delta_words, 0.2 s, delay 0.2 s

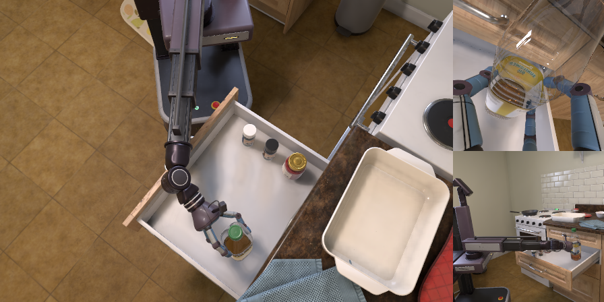R 15 985 70, 63 33 -70, -74 0 -67, 72, tips 0 -63 145, 27 21 145, -27 21 145. Camera 1748, 0 94 34, 100 0 0

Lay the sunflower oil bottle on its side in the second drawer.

R up 50 away 1 tipnear 1 tipright 1 close 15t500544493i493471491m510471490
